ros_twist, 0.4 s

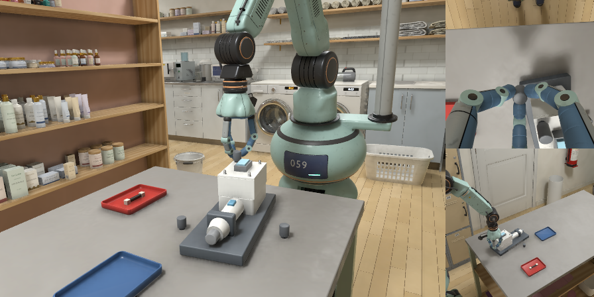R 374 -92 914, 0 -1 -100, 55 83 0, 14, tips 0 -15 145, 13 8 146, -13 7 145. Base. Camera 1120 284 1145, -84 -47 -26, -48 88 -3

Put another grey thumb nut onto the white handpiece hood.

twist: {linear: {x: 0.050, y: 0.091, z: 0.110}, angular: {x: 0.00, y: 0.01, z: 2.17}}
gripper: {position: 0.000}
thumb: {thumb_x: 0.000, thumb_y: 0.000, thumb_z: 0.000}
index: {index_x: 0.000, index_y: 0.000, index_z: 0.000}
middle: {middle_x: 0.000, middle_y: 0.000, middle_z: 0.000}
cmd_vel: {linear: {x: 0.000, y: 0.000}, angular: {z: 0.000}}
